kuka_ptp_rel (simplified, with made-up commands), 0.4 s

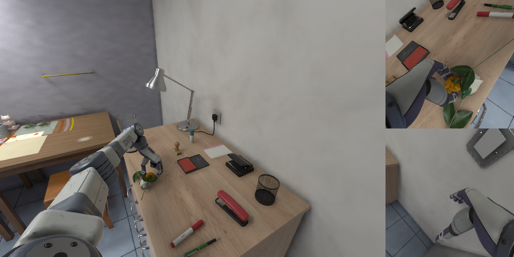R joints -16 128 18 113 98 -45 44, 529 -332 297, 0 0 -100, 100 0 0, 96, tips 15 -12 123, 21 106 124, 4 106 125, -13 107 122, -28 104 102. L joints 52 60 -38 30 94 -96 -80, 459 620 28, -32 -6 -95, -64 75 17, 34, tips 15 -23 124, 24 -73 125, 7 -71 124, -10 -40 62, -21 -39 56. Torso joints 626. Head 41 28. Camera 119 60 606, 67 58 -46, 65 -76 0

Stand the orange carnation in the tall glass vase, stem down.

R: PTP_REL {A1 0.08, A2 -0.07, A3 -0.06, A4 0.04, A5 -0.02, A6 -0.01, A7 -0.03}
L: PTP_REL {A1 0.29, A2 1.74, A3 0.50, A4 3.40, A5 0.12, A6 -1.24, A7 2.47}
L: GRIP(18.9)
L: SET_index({index_x -0.7, index_y 1.1, index_z 0.5})
L: SET_ring({ring_x -0.4, ring_y -1.0, ring_z -2.0})
L: SET_little({little_x -0.1, little_y -0.6, little_z -1.2})
